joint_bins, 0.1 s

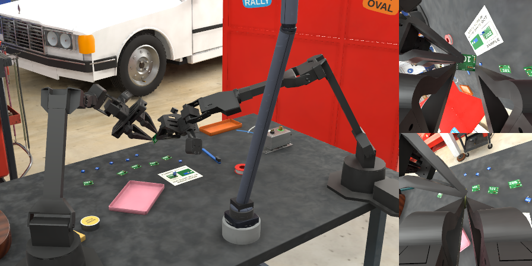R joints 62 30 80 -43 29 -96, 413 54 134, 62 48 -62, 29 -88 -38, 1. L joints 31 29 79 54 66 -23, 438 68 141, -18 -75 -63, 47 50 -73, 29. Camera -1039 641 783, 83 -42 -38, -45 -89 -1

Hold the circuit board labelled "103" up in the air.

128 128 128 128 128 128 0 128 128 128 128 128 127 170
